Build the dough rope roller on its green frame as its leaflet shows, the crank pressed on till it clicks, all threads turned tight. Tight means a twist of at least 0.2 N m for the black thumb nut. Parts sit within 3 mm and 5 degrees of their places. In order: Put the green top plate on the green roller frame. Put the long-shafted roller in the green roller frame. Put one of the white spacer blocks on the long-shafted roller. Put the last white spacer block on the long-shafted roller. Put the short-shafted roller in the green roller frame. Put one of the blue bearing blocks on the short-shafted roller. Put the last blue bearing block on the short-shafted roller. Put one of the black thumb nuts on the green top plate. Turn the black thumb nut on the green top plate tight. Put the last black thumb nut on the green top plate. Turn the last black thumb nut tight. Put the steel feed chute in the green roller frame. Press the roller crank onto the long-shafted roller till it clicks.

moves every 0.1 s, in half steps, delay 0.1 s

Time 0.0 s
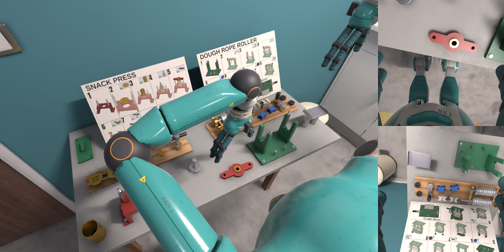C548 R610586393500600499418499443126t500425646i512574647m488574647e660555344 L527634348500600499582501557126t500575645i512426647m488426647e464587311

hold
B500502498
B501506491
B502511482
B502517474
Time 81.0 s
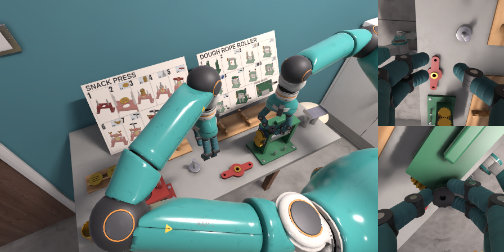C548 R564639369500600500587500451016t500483645i512515646m488518647e630582405 L503626340500600498458502591028t500523645i512478647m488478647e467586278

R500500500500616500500e507468488
R500500500500616500500
R500500502500616502500e507468486
R500500502500616502500
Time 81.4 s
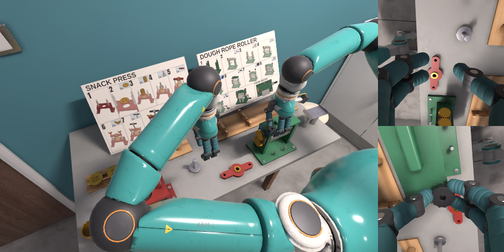C548 R565639369500600500518500402016t500483645i512515646m488518647e632576402 L503625340500600498458502591028t500523645i512478647m488478647e467586278

R500500500498616500500e504470484
R500500502498614500500
R500500502500616500500e503468481
R500500500500616500500
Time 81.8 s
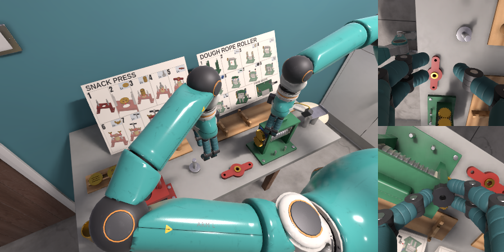C548 R565639369500600500436500423016t500483645i512515646m488518647e633569399 L503626340500600498458502591028t500523645i512478647m488478647e467586278

R500500500500616500500e502464477
R500500502500616500500
R500500500500616500500e500466475
R500500500500616500500
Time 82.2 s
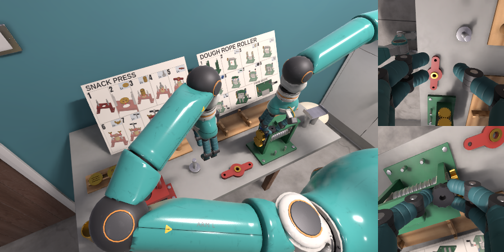C548 R565639368500600500400500499016t500483645i512515646m488518647e633562394 L503625340500600498458502591028t500523645i512478647m488478647e467586278

R500500502500616500500
R500500502498614500500e500484485
R502500500498612500500e501496496
R502500500500610500500e500500498
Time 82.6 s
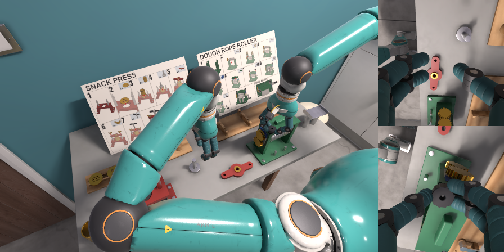C548 R565639368500600500435500576016t500483645i512515646m488518647e633557390 L503626340500600498458502591028t500523645i512478647m488478647e467586278

R500500500500610500500e498502500
R500500500500610500500e499506504
R502500500498610500500
R502500500498612500500
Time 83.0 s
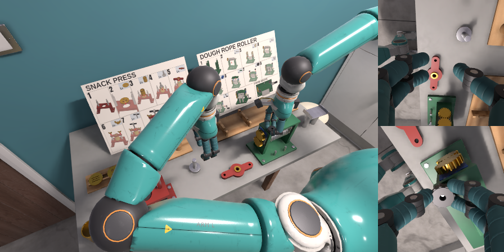C548 R564639368500600500513500599016t500483645i512515646m488518647e632557390 L503626340500600498458502591028t500523645i512478647m488478647e467587279

R502500500498612499500e496466468
R502500500500580498500
R501500498500534500500
hold
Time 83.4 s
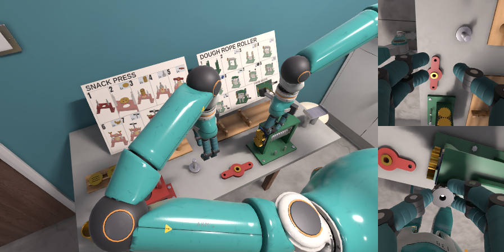C548 R564639369500600500577500564016t500483645i512515646m488518647e632552385 L503626340500600498458502591028t500523645i512478647m488478647e467586278

R501500498500500500500
hold
Rt500515494i500490496m500486495
Rt500507498i500495499m500494498
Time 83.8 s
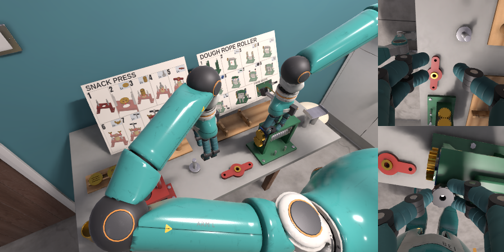C548 R564639369500600500579500561016t500483645i512515646m488518647e632552384 L503626340500600498458502591028t500523645i512478647m488478647e467586278

R501500498500496500500t500499500i500501500m500501500e502510510
R501500498500490500500t500498500i500502500m500502500e503518518
R501500498500482500500t500497500i500503500m500503500e503518520
R503500497500450500500t500497500i500504500m500503500
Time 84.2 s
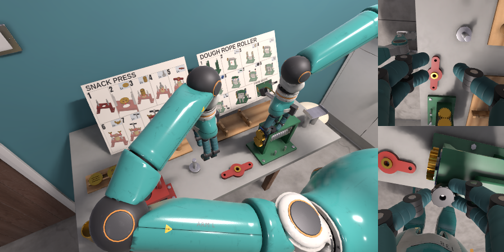C548 R564639369500600500577500564020t500481646i512517647m488520647e632553386 L503626340500600498458502591028t500523645i512478647m488478647e467587279

R503500497500412498500t500494500i500506500m500505500e503548543
R502500500500390500500t500496500i500506500m500503500
R500502502500384500500
R502500500502382500500i500501500e498532523
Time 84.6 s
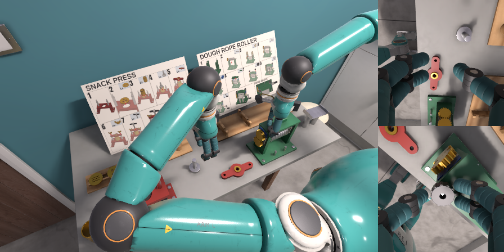C548 R565639368500600499520501598031t500476646i512523647m488524647e633562394 L503626340500600498458502591028t500523645i512478647m488478647e467587278

R502500500502384500500
R502500501500384500500
R503502503500382500500e498530517
R503500503502382500500
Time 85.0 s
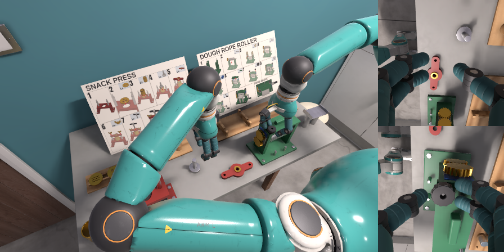C548 R565639368500600500437500577031t500476646i512524647m488524647e633570399 L503626340500600498458502591028t500523645i512478647m488478647e467586278

R500500502502384500500
R500500502502384500500e495530514
R500500502500384498500
R499500502501382498500e494524510
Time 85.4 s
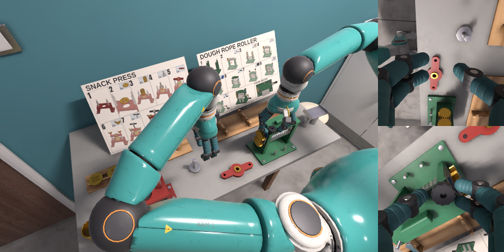C548 R566639369500600500400500500031t500476646i512524647m488524647e632576402 L503626340500600498458502591028t500523645i512478647m488478647e467586278

R499500502502382500500
R498500500500384500500
R498502500500384500500e492528508
R498502500502382500500e497510503
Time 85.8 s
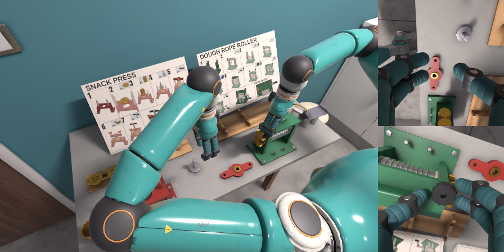C548 R565639369500600500437500423031t500476646i512524647m488524647e631582405 L503626340500600498458502591028t500523645i512478647m488478647e467586278

R498500500502382500500
R498498500502382500500
R498500500502384500500e496524507
R498500500502384500500
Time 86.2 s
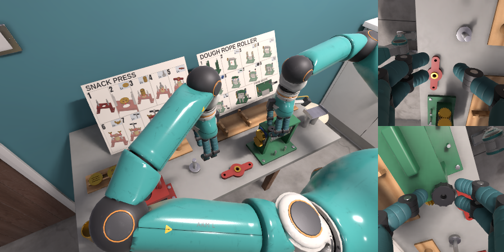C548 R565639369500600500521500402031t500476646i512524647m488524647e630587406 L503626340500600498458502591028t500523645i512478647m488478647e467586278

R498500499501382498500e491522504
R498500499500382498500
R500502498500384500500 L500500500
R500502498500384500500e492518502
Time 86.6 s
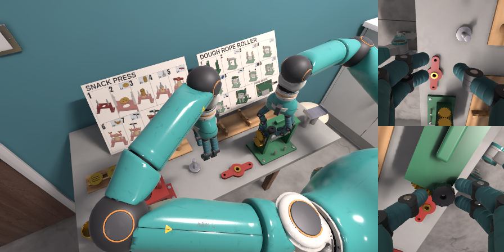C548 R564639369500600500589500454031t500476646i512524647m488524647e628592407 L503626340500600498458502591028t500523645i512478647m488478647e467586278

R500500498502384500500
R500500498502418500500
R500500498500464500500
hold
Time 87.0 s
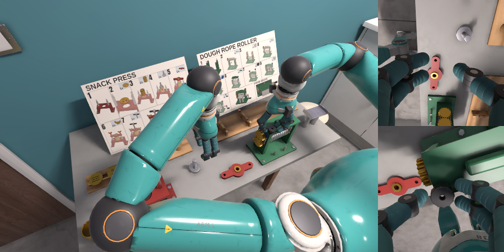C548 R564639369500600500598500521031t500476646i512524647m488524647e626596408 L503625340500600498458502591028t500523645i512478647m488478647e467586279

hold
R500500500500504500500t500503500i500498500m500497500
R500500502500506500500t500506500i500495500m500494500
R499500502500508500500i500495500
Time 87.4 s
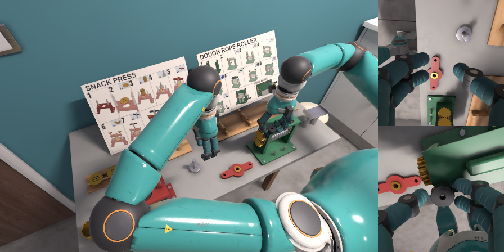C548 R564639369500600500598500521029t500477646i512523647m488523647e626596408 L503625340500600498458502591028t500523645i512478647m488478647e467586279

R498500500500512500500t500506500i500495500m500494500
R500500500500520500500t500501500i500494500m500494500
R500500500500532500500i500495500m500499499
R500500502500564500500t500505498i500498499m500496498
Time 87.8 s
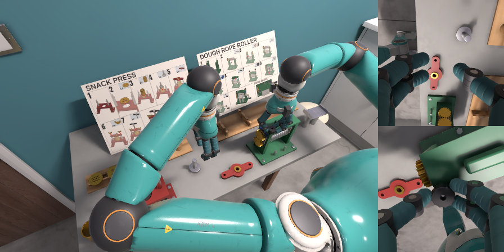C548 R564639369500600500600500509020t500481646i512518647m488518648e626596408 L503625340500600498458502591028t500523645i512478647m488478647e467586279

R500500502500598502500t500512496i500495498m500492497e510480499
R500500500500612502500t500517493i500491496m500486495
R500500500498614500500t500517493i500490496m500484494e507472494
R500500500498616500500t500514494
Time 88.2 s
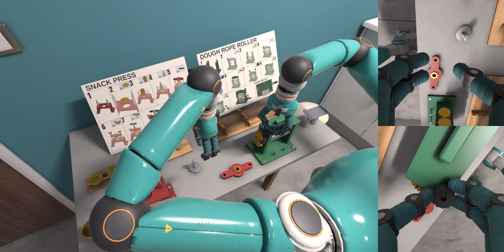C548 R564639369500600501581501441016t500484645i512516646m488519647e628593407 L503625340500600498458502591028t500523645i512478647m488478647e467586278

R500498500498616500500t500515493i500490496m500483494
R500498500499614502500e506472492
R498498500500614502500
R498498500500614500500t500515494
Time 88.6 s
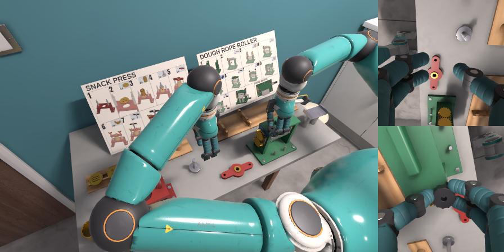C548 R565640369500600500508500400016t500484645i512516646m488519647e630587406 L503625340500600498458502591028t500523645i512478647m488478647e467586278

R498498500498616500500e506470490
R498498500499616502500
R497498503500616502500
R497498503500616500500e505470488
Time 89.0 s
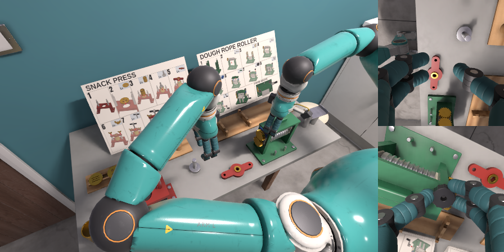C548 R566640369500600500429500430016t500484645i512516646m488519647e631581404 L503625340500600498458502591028t500523645i512478647m488478647e467586278

R497498503500616500500
R497498503500614502500
R497500505500614502500e507468486
R499498504500616500500
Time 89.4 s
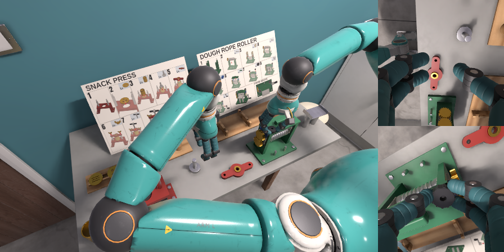C548 R565640368500600500400500508016t500484645i512516646m488519647e632576402 L503625340500600498458502591028t500523645i512478647m488478647e467586279

R499498504500616500500
R499500504500616500500e506470484
R501498504500616500500
R501498504500614500500e505466480
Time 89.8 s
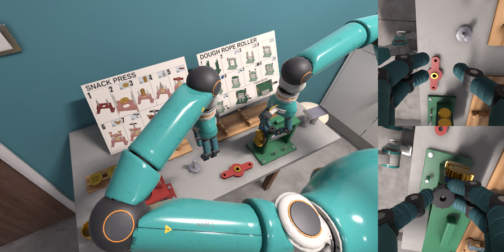C548 R565640368501600500442501582016t500484645i512515646m488518647e632569398 L503626340500600498458502591028t500523645i512478647m488478647e467586279

R501500504500614500500
R501500504500616500500
R502500501500616500500e504466474
R502500501500616500500
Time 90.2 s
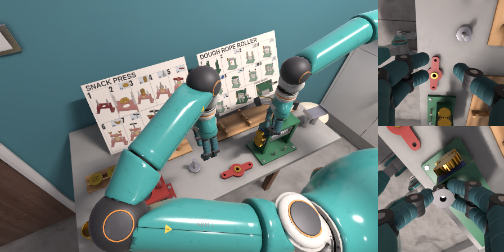C548 R564640368500600499525501597016t500484645i512515646m488518647e632562394 L503626340500600498458502591028t500523645i512478647m488478647e467586279

R502500501500606500500e501466471
R502498500500566500500
R504498499500524500500
hold
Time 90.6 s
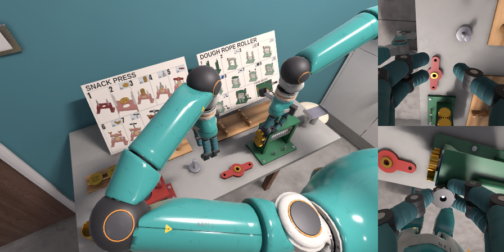C548 R564640369500600500577500564016t500484645i512515646m488519647e632556389 L503625340500600498458502591028t500523645i512478647m488478647e467586279

hold
R503500497500498498500t500508497i500496499m500492498
R503500497500496498500t500500499i500499500m500499500
R503500497500488500500t500498500i500502500m500501500
R503500497500476500500t500498500i500503500m500503500
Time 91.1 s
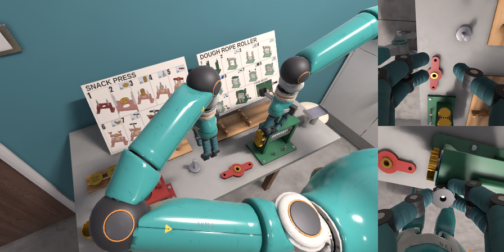C548 R564640369500600500577500564017t500483646i512516646m488519647e632556389 L503626340500600498458502591028t500523645i512478647m488478647e467586279

R503500497500438498500t500497500i500504500m500504500
R504500499500402498500t500494500i500506500m500506500e500528523
R502500500500386500500t500494500i500506500m500503500
R502500500502382501500t500496500i500504500m500501499
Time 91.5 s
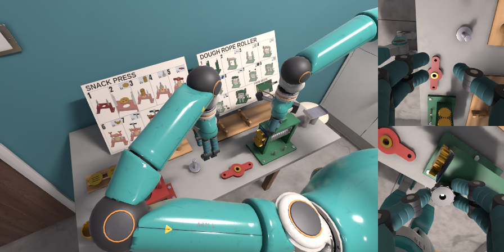C548 R565640368500600499542500591025t500479646i512520646m488522647e633560392 L503626340500600498458502591028t500523645i512478647m488478647e467587279

R502500501502382500500t500499500i500501500e500530523
R502500501500382498500
R502500500500384500500
R502502501500382500500e501530518
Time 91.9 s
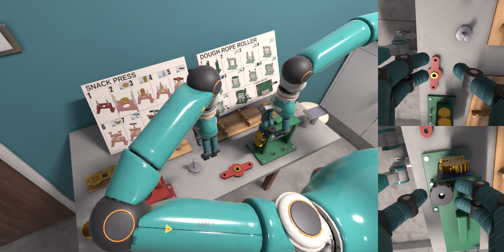C548 R565639368501600500456500590031t500475646i512524646m488523646e633567397 L503625340500600498458502591028t500523645i512478647m488478647e467586279

R501500504502382500500
R500500502502382500500
R500500502502384500500e495528514
R500500502500384500500
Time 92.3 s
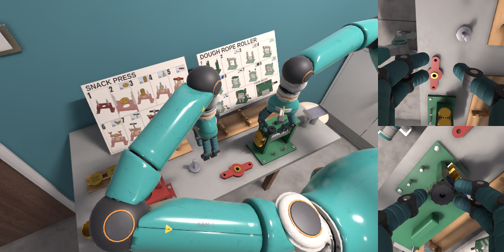C548 R565639369500600500402500521031t500475646i512524646m488523646e632574401 L503625340500600498458502591028t500523645i512478647m488478647e467586279

R499500502500384498500e495528512
R499502502501382498500
R499500502502382500500e496524509
R498500500502382500500
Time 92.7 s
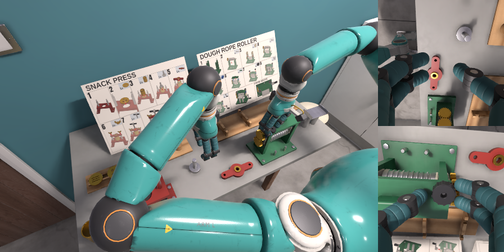C548 R565640369500600500422500438031t500475646i512524646m488523646e631581404 L503626340500600498458502591028t500523645i512478647m488478647e467586279

R498500500502382500500
R498500500500382500500e491526506
R498500500500382500500
R498500500502382500500
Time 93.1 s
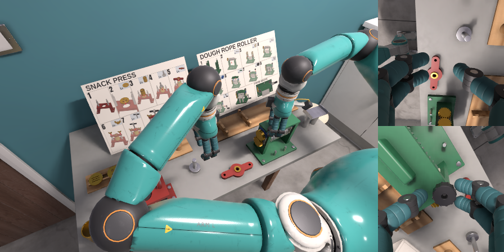C548 R565639369500600500499500400031t500476646i512524646m488523646e630586406 L503625340500600498458502591028t500523645i512478647m488478647e467586279

R498502499502382500500e493520504
R498500499502384500500
R498500499502384500500
R500500498500382500500
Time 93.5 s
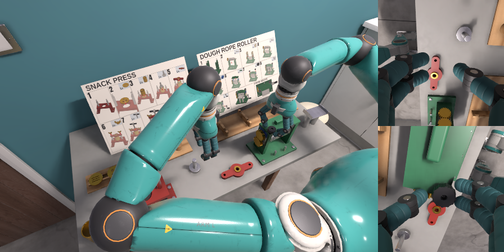C548 R564640369500600500577501436031t500476646i512524646m488523646e628591407 L503626340500600498458502591028t500523645i512478647m488478647e467586279

R500500498500382498500e495520503
R500500498502390500500
R500500498502432500500
R500502500500476500500
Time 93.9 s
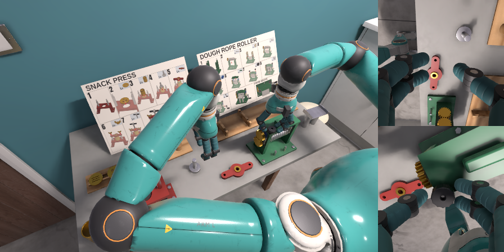C548 R564639369500600500598500518031t500476646i512524646m488523646e626596408 L503625340500600498458502591028t500523645i512478647m488478647e467586278

R500500500
hold
Rt500504500i500496500m500496500
R500500500500504500500t500505500i500495500
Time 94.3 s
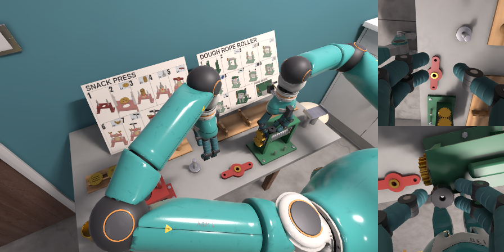C548 R564640369500600500596500528031t500476646i512524646m488523646e626597408 L503625340500600498458502591028t500523645i512478647m488478647e467586278

R500500500500506500500t500505500m500496500
R500500498500508500500t500505500i500495500m500496500
R500500498500510500500t500505500i500495500m500496500
R500500500500518500500t500501500m500496500
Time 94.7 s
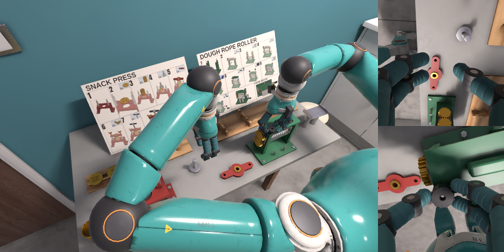C548 R564640369500600500597500524021t500481646i512519646m488519646e626597408 L503625340500600498458502591028t500523645i512478647m488478647e467586278

R500500502500534500500t500504498i500498499m500498499
R500500502500566500500t500510496i500494498m500494498
R499500502500598500500t500516493i500490496m500489496e506478499
R500500502498612500500t500517493i500489496m500488496
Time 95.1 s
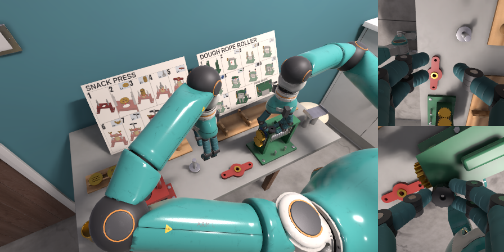C548 R564640369500600500600500495019t500482645i512517647m488518646e627596408 L503625340500600498458502591028t500523645i512478647m488478647e467586278

R500500502498616500500i500488496m500487496e512474497
R500500502500616500500
R500498502500616500500
R502498500499616502500i500488495e511474495
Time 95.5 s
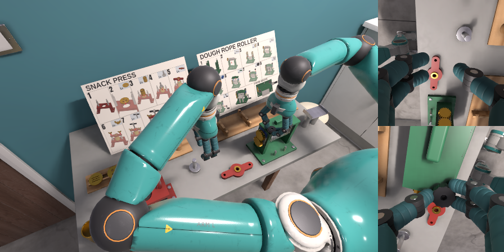C548 R564640369500600500561500421016t500484645i512517646m488518646e628590407 L503626340500600498458502591028t500523645i512478647m488478647e467587279

R500500500500616502500
R500500500500616500500
R500498500498616500500e509474494
R500500500498616500500
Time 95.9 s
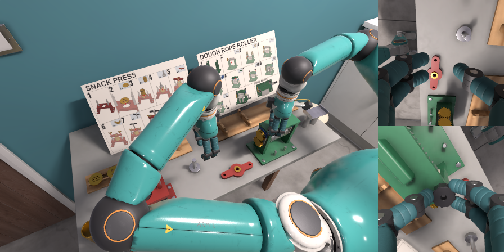C548 R565640369500600501478501402016t500484645i512517646m488518646e630585406 L503625340500600498458502591028t500523645i512478647m488478647e467587279

R500500500500616500500e508468490
R498498500500616500500
R498498500500616500500
R498500500500616502500e505472488
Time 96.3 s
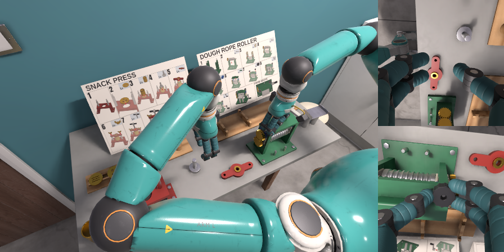C548 R565640369501600500411501454016t500484645i512517646m488517646e631579403 L503626340500600498458502591028t500523645i512478647m488478647e467586279

R498500500500616502500
R498498500500616500500e504468484
R498498500498616500500
R499500502498616500500e504468483
